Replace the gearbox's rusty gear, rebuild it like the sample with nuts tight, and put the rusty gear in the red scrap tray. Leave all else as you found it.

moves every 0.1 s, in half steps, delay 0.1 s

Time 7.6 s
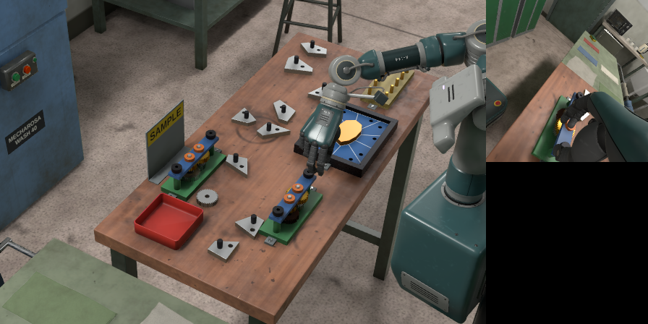C541 R550805610499600499451499413033t515523625i524571626m506571625r490540566l478539559e639741637

B516500503
R498500499501500498500 B524500504
B521501504
hold
hold
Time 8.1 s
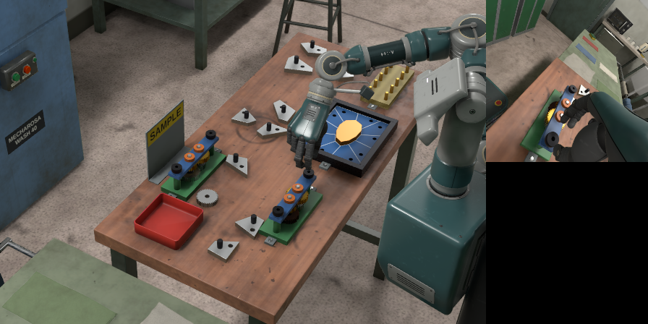C541 R542805615500600500451500413033t515523625i524571626m506571625r490540566l478539559e632741642

hold
hold
hold
hold
hold
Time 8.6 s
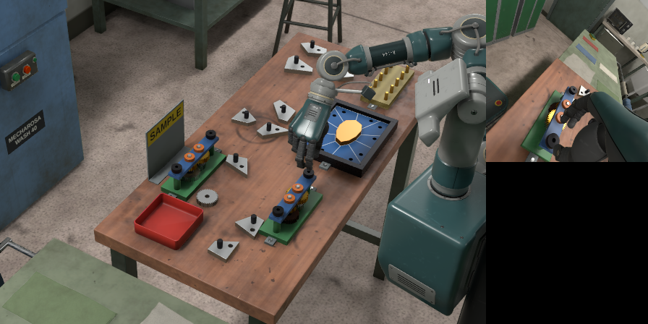C541 R544805614500600500451500413033t515523625i524571626m506571625r490540566l478539559e632741642

hold
hold
hold
R501510498
R500524500
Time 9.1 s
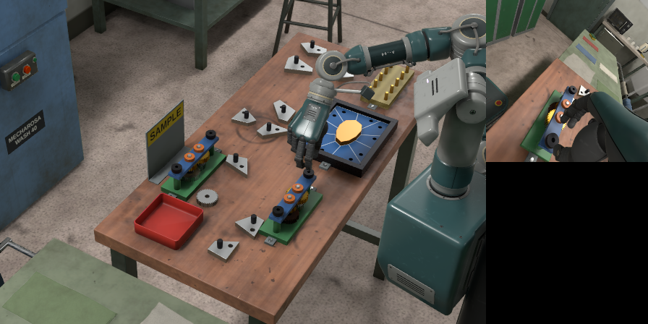C541 R543805614500600500451500413033t515523625i524571626m506571625r490540566l478539559e632741642

R502538501
R500542500t500504500i500497500m500498501
R501538498t500506500i500494500m500492501
R499528497t500506500i500494500m500490500
Rt500506500i500494500m500494500
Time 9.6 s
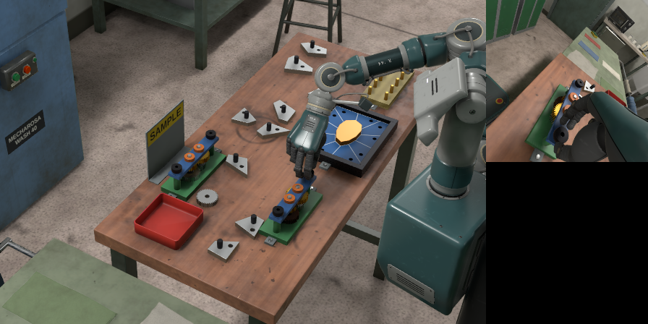C541 R543814615500600500451500413024t515527625i524567626m506566626r490540566l478539559e630744643

R501504498t500502499i500499499m500499499
Rt501515495i499494498m499494497r500500498l501500499
R501504498t503527490i498488496m499487494r500500497l501500497
Rt504535485i498483494m499483492r500500497
R500502496500484500500i498483494r500500497l501500497
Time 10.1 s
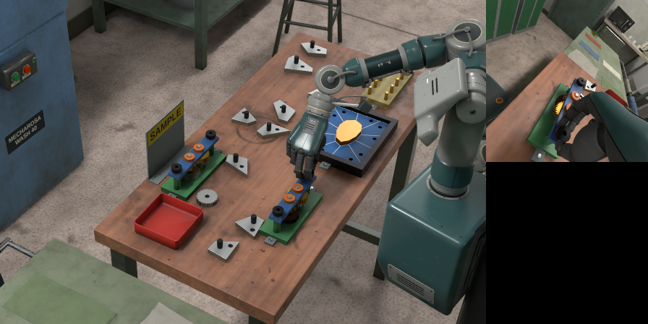C541 R543815615500600500451500413018t515530624i523564625m506563625r490540564l479539558e630745644

R500502496500454500500i497483494m500483493r500500497
R500502496500422500500r500500497l501500498
R499502497500398500500r500500497l500500498e408506500
R501502498500384500500t502532486i498483494m498484493l500500498
R501502498500380500500t502530487i498484494m498485493r500501497l500501498
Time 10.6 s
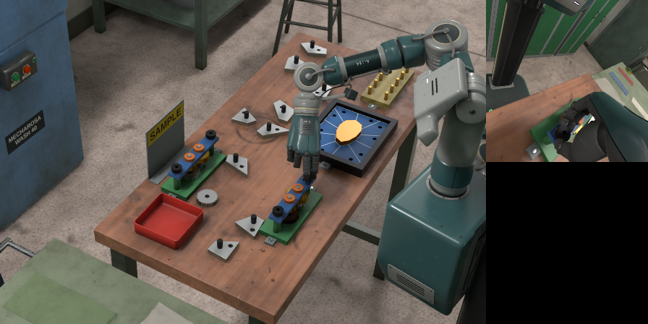C541 R543815615500600500506500400017t517531624i523564625m507563625r490540560l479539554e618747644

R501502498499378502500t501529488m499486494l500501498
R502502497499378502500t501528489i498485495e413496478
R501500498502378501500t500527489r500501499l500501499
R501500498502380501500
R501502498502380501500e448480475
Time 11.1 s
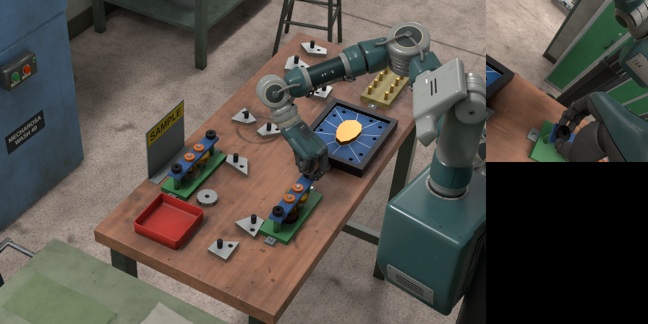C541 R543815615499600500589501455017t516531624i524564625m505563625r490541557l479541552e596746640

R501502498500378500500t501526489i497486495m500487494r499501499l500501499e461460471
R501500498500378500500t501526490
R501500498500378500500r499501499
R500500500501380503500t501527489r500501499
R501500498501380503500t501528489
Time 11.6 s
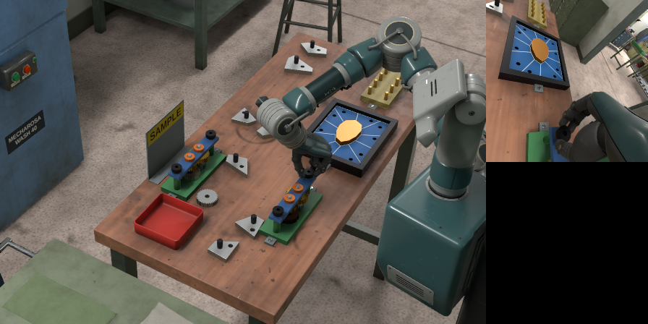C541 R543815614500600499584500554017t515531624i523563625m505562625r490542556l478542551e589740635

R499500497501380503500
R499500497501378503500t502530488i498486495m501487494
R499500497499380502500e577494523
R499500497499380502500
R499500497501380503500e615508524
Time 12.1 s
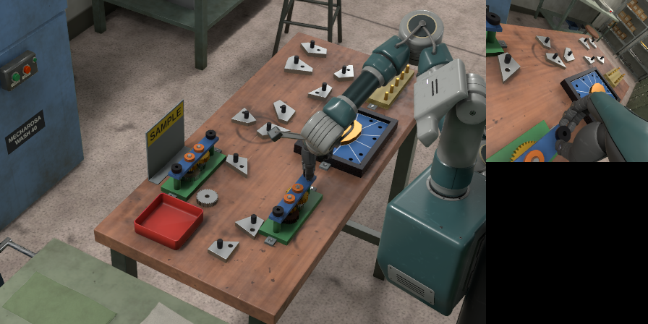C541 R543815615501600499497501600017t515530624i523563625m506562625r490543556l478542551e601737638

R500500496500380504500
R500500496500382504500
R500500496498388503500e630538505
R500500496498396503500
R500500496499408502500e583542497
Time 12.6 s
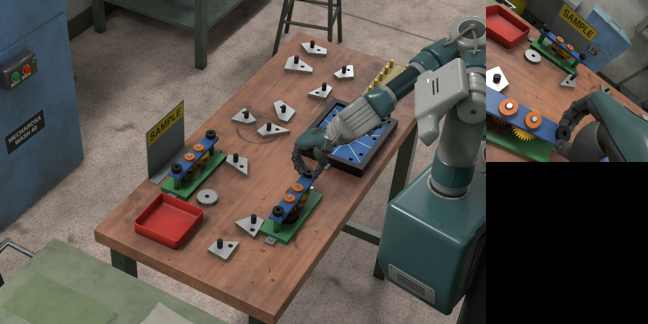C541 R543815615501600500414501551017t515530624i523563625m507563625r490543556l478542551e631743643

R500500496501426503500e560546500
R500500496501456503500
hold
Rt502529489m499487495
Rt502528489i498487496
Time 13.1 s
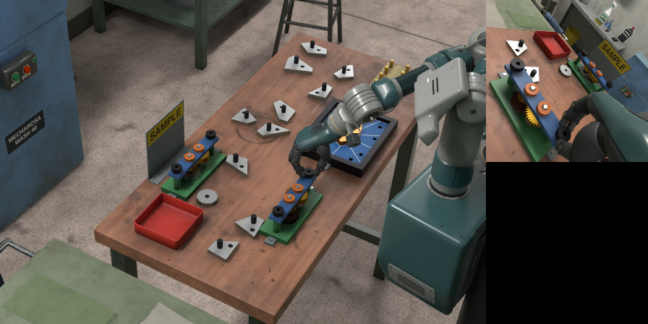C541 R543815615500600500400500510018t515530624i523563625m506563625r490543556l478542551e643750643

Rt502527489m499488495
Rt501513497i499494499m500494498
R499500497500504500500t500499500i500500499m501500500
R499502497498524499500t500499500i500501500m501501500
R500502496499552497500t500499500i500502500m500502500
R502502497501580498500t500499500i500502500m500502500e448504510
R499500497502602497500t501497500i500504500m500503500
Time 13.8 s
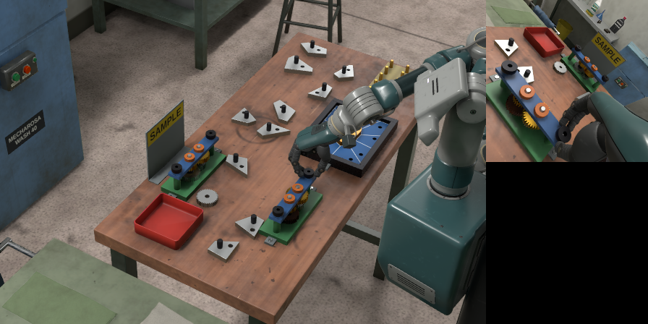C541 R543815615501600499403501526022t514528624i524565625m507565625r490543556l478542551e641749643

R498500499501614498500t501495500i500506500m500505500r500498504l500498504
R497498498504618498500m500505500r500499504l500499503
R499498497504620498500t500498500i500502500m500503500r500498507l501498505e362464483
R499498497502622497500
R500496500502622497500m500499500r500500504l500500502e387458463
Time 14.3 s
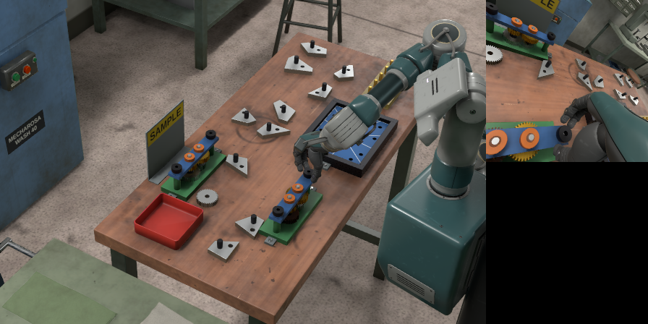C541 R543815614500600499464501593033t515523624i524571625m507571625r490541560l478540554e613745643

R501498498502622497500r500500502l500500502e401448455
R500496500505622496500r500500502e419452456
R499498497502622497500r500500502l500500502
R500498500502620497500e463510488
R500498500501620498500r500500501l500500501
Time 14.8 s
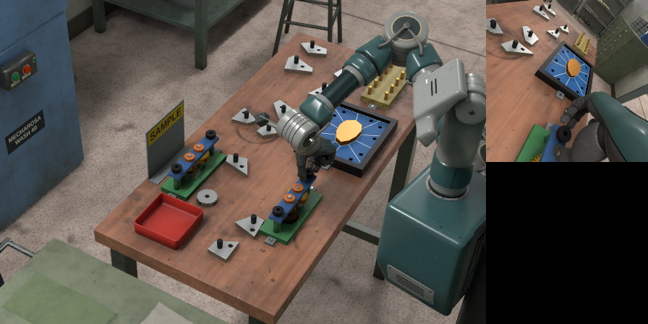C541 R543815614499600500563501578033t515523624i524571625m506570625r490540565l478539558e591737634

R501498498501618498500
R502500497501618498500e507520511
R501500498501618498500l501500501
R501498498501620498500
R501500498501620498500
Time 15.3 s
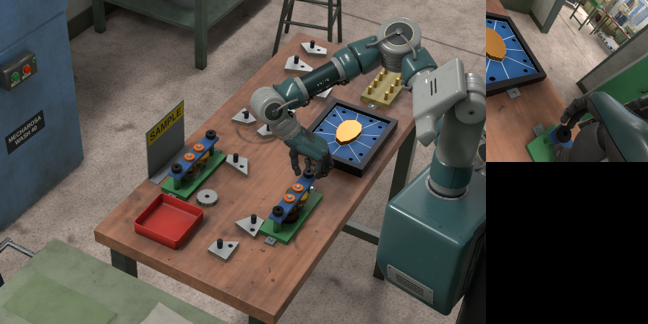C541 R543815615499600500599501485033t515523624i524571625m506570625r490540566l478539559e590741636

R501498498501618498500
R502498497500618500500
R502498497500618500500
R504500498500620500500
R502500497501618498500i500501500
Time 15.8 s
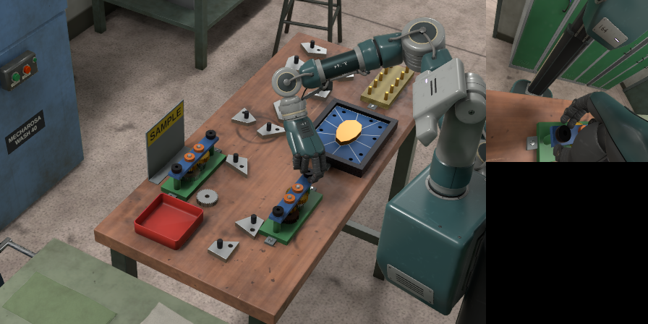C541 R543815615500600500537500407033t515523624i524571625m506570625r490540566l479539560e607744642

R502498497500608500500t500506500i500495500m500495500
R500498496500592500500t500510500i500489500e587508501
R500498496500544500500t500505500m500495500
R499498497502482501500t500504500i500495500m500495500
R498500499502426501500t501502499i500499499m500499499
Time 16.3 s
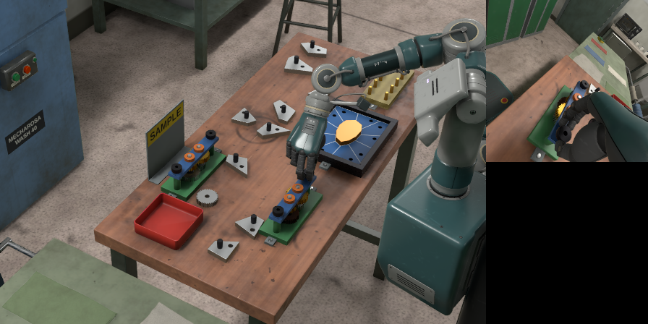C541 R544815615500600500458500409021t515529625i524564626m507566626r490540566l479539560e628745644

R498500499499396502500t501510497i499495498m500496498r500500498l500500499
R499500497499384502500t501518494i498491497m499493496r500500497l500500497
R500500496499380502500t501521493i498488496m499490496r500500497e397500487
R500498496502378501500r500500497l501500497
R500498496502378501500r500500497e409484473
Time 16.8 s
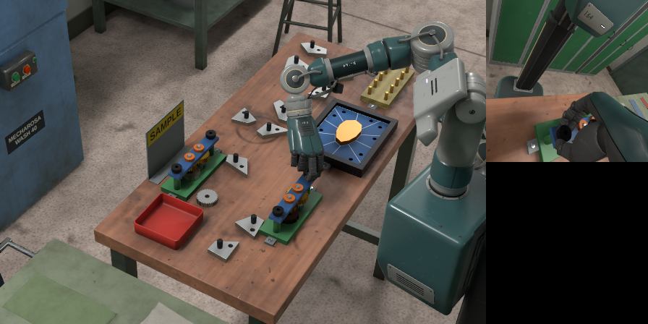C541 R543815615499600500538500407018t515531624i524564625m506564625r490540564l479540557e608747643

R500498496500378500500m500492497r500500497l501501498
R500498496500380500500i498489497r500500497l500500498e437484473
R500498496500380500500
R500498496501378503500r500501497l500500498e467472477
R500498496501378503500e478454474
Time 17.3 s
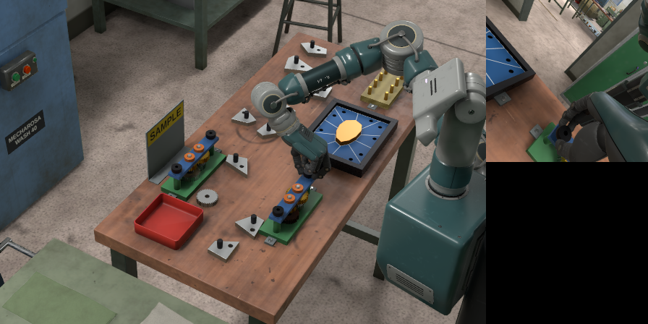C541 R543815615500600500599500485018t515531624i524563625m506564624r490540559l479540554e591744637

R502498497502378501500e491448476
R502498497500378500500t501520493r499501498l500501499e508458486
R502498497500378500500
R502498497499380502500
R502498497499380502500r500502499l500501499
